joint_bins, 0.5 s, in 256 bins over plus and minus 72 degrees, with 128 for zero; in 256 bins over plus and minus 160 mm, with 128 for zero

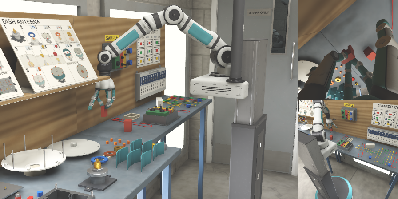R joints -38 47 79 0 53 -149, 562 394 144, 1 0 -100, -99 -12 -1, 10, tips 0 -13 147, 99 -32 140, 7 11 147, -7 11 147, -99 -32 140. Torso joints 778. Base. Camera -515 1938 540, 46 -87 -19, -88 -47 0

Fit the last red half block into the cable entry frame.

138 106 165 129 113 157 0 128 128 128 128 128 128 128 128 128 128 128 128 128 128 128 128 128 128 128
